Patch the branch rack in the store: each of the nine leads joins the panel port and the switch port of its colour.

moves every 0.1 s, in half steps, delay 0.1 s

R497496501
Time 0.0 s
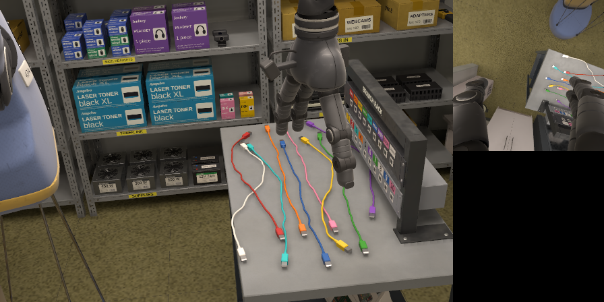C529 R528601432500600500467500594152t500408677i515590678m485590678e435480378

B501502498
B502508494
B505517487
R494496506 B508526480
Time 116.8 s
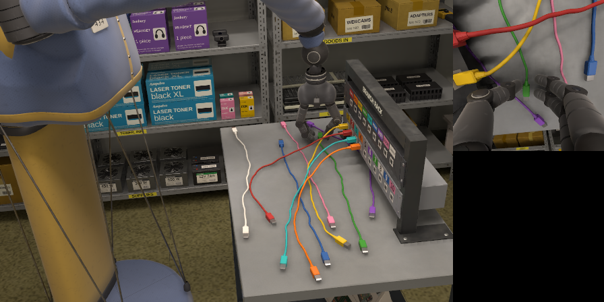C529 R558694617506600502402505520022t500477677i515521678m485522678e509548535

R477498507i500502501
R470498513
R467498516
R465498516i500502500
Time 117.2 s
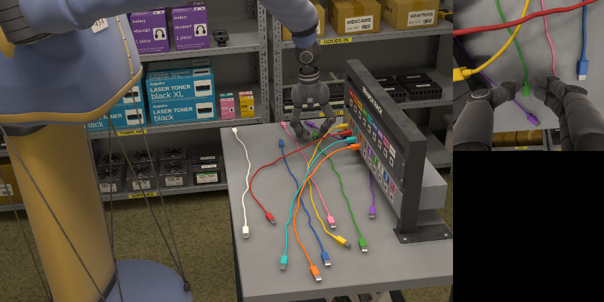C529 R554694618508600502402507520022t500477677i515521678m485522678e508548535

R468498514
R470498513
R477500511i500500499
R487498508i500499500
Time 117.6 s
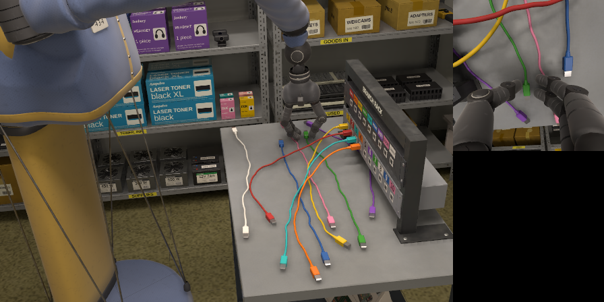C529 R547694621508600502402507520023t500477677i515522678m485522678e508548535

R494498504
R499496504
R503490503
R503480503e497486501
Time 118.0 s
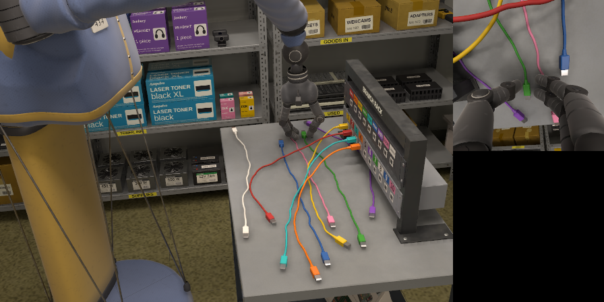C529 R547694621507600502402507520023t500477677i515522678m485522678e508548535

R501468503
R499466502
R499476502
hold
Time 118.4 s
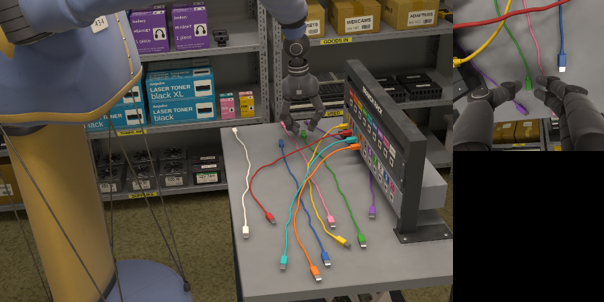C529 R547688621508600502402507520022t500477677i515522678m485522678e507543534

hold
R499500502
hold
hold
R496498501
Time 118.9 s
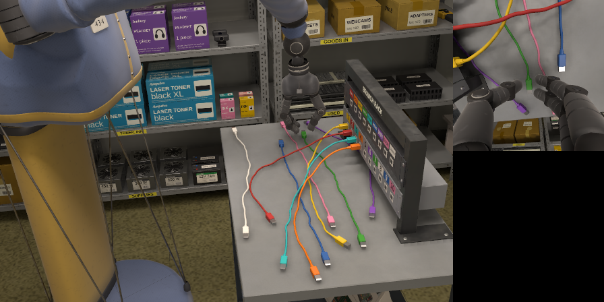C529 R547688621507600502402507520022t500477677i515522678m485522678e507543534

hold
hold
R499500502
hold
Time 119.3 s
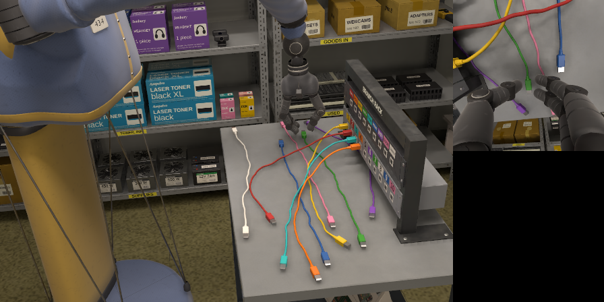C529 R547688621507600502402507520022t500477677i515522678m485522678e507543534

R499496502
R499486502
R496476499
R492462491
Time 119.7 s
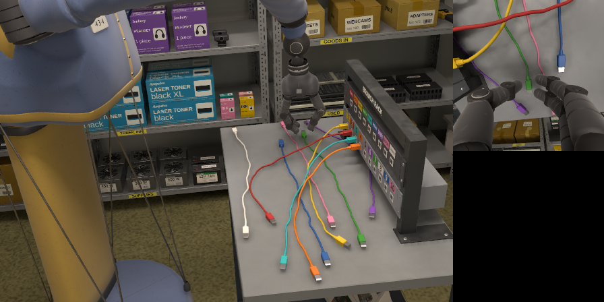C529 R547688621507600502402507520022t500477677i515522678m485522678e507543534

R489450477500504500500
R483442456500512500500e475462454
R479446438499524502500e470464439
R472456425501540503500e467478428
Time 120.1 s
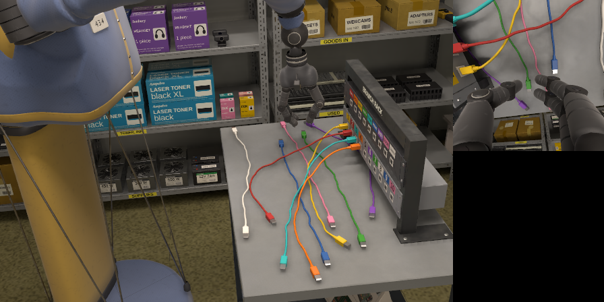C529 R545678616508600502403507523022t500477677i515522678m485522678e503536528

R470468420501552503500e467492421
R469474416499560502500e465498421
R470480414499562502500e463502422
R468486413501562503500e460504423
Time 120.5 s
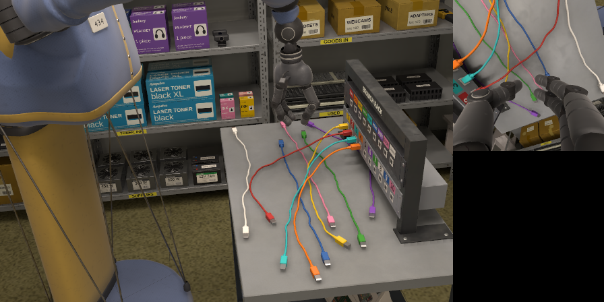C529 R539671599507600500417506555022t500477677i515522678m485522678e496532512

R468488413501562503500e458508423
R468492413501562503500e457512422
R468496413501562503500
R468496413499562502500
